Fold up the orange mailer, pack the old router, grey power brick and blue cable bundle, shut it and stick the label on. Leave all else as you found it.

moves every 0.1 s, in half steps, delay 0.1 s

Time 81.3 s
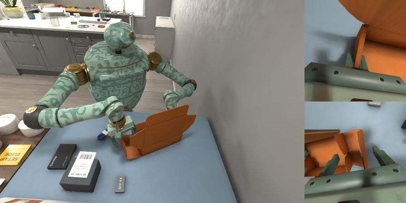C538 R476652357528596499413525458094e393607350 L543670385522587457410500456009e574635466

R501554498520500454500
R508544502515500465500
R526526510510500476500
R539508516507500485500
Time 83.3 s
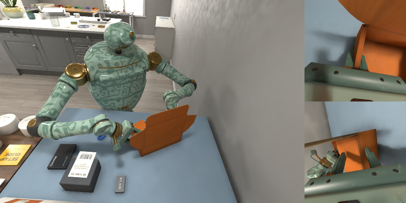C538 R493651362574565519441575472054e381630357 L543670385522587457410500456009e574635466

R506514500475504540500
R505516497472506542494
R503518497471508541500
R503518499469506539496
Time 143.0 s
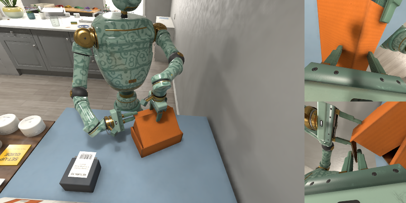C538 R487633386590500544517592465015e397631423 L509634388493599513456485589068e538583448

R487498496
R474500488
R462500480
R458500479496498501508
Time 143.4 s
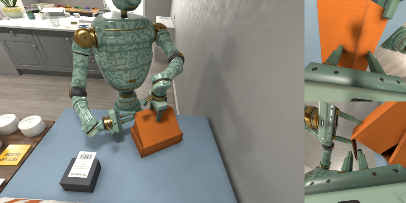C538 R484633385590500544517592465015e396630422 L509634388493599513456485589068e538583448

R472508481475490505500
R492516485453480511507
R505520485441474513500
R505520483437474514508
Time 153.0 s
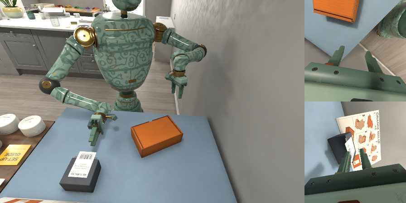C538 R436648349500506400499400494026e372610409 L543628425505599489455512589060e582583489

R497528495
hold
R500502500
hold
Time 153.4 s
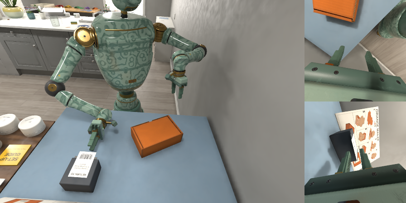C538 R435654347497502400500400498026e375614411 L543628425505599489455512589060e582582489

hold
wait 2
R499498491
R496500480
R494500471
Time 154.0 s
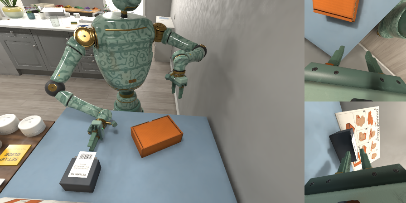C538 R434654346497502400500400498026e375614411 L543628425505599489455512589060e582582489

R495500467
R497500470
R497500476500500500495
hold
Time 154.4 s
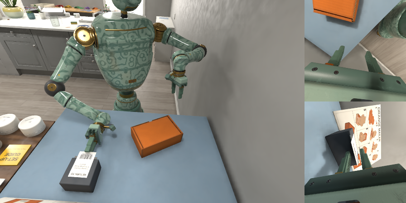C538 R434654339497502400500400498026e376613409 L543628425505599489455512589060e582582489

R499498496500500500495
hold
R500500500500500500495
hold
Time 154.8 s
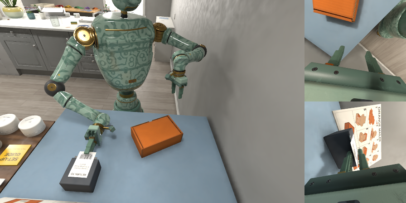C538 R433654338497502400500400498012e377612408 L543628425505599489455512589060e582582489

R499500502500500500497
hold
R499498502500500500497
hold
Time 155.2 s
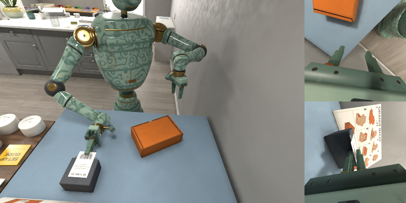C538 R433654338497502400500400498000e377612408 L543628425505599489455512589060e582582489

hold
hold
hold
hold
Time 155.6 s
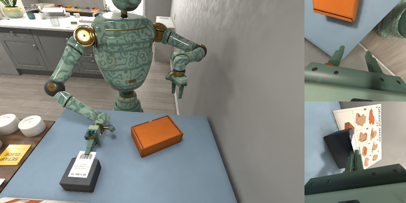C538 R433654338497502400500400498001e377612408 L543628425505599489455512589060e582582489

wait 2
R500498500
R499486502
R501468503e488482490
R501452503504500499500
R499440497509500499500
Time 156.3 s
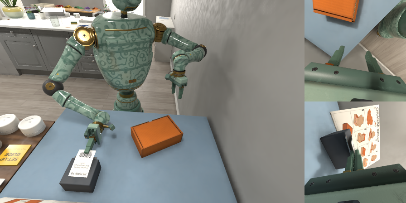C538 R434650339497502400500400498000e376611407 L543628425505599489455512589060e582583489

R499430491515500500500
R505432491519500500500
R539448510518496501500
R573468533516494503500e532504485
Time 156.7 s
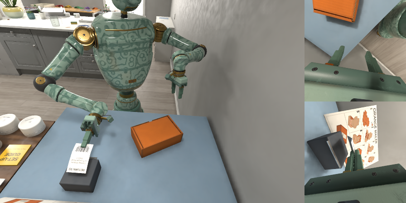C538 R434636337497514401500401486000e370603405 L543628425505599489455512589060e582583489

R593476543514492502500e551520482
R597476545514492502500e559526487
R595478546513492504500e564528490
R595476546513490504500
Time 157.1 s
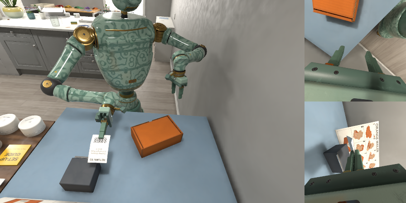C538 R454631346503525403503403476000e379606402 L543628425505599489455512589060e582583489

R595478546516490503500
R597480547518488503500
R597484547524484505500e580514493
R598486547530480505500e580504491
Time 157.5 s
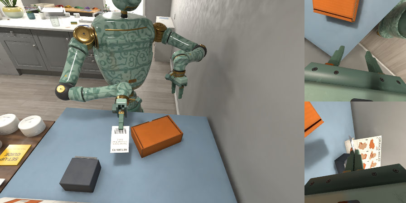C538 R474627356510536407508407464000e394612401 L543628425505599489455512589060e582582489

R598490549536478507500e581500494
R599492552541474509500e585494497
R599494553545472510500e584488499
R597494553543474509500e585482501
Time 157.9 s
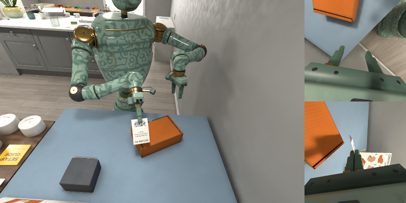C538 R495625366521560423521420443000e411612400 L543628425505599489455512589060e582583489

R580494546537478507500
R562494536530482505500
R535496521518488503500
hold
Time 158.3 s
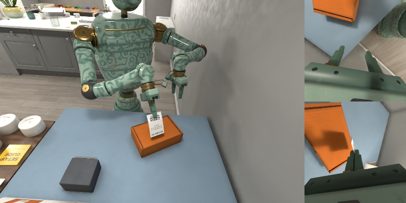C538 R510624375527578444535438430000e427608400 L543628425505599489455512589060e582582489

R499500502
hold
R498502499
R499516497
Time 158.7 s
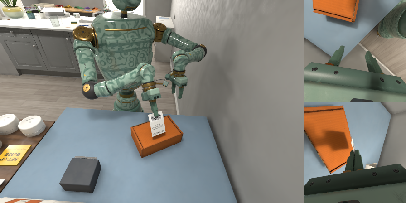C538 R511624375528579445536439430000e428608400 L543628425505599489455512589060e582582489

R499530497
R497538497
R496536499
R493532508
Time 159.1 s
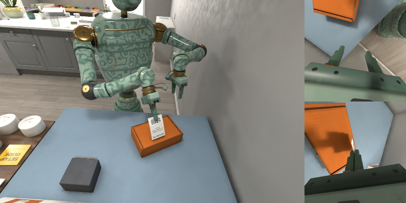C538 R511630375528579445536439430000e427609401 L543628425505599489455512589060e582582489

R490528518
R488528526
R487530527
R488536526
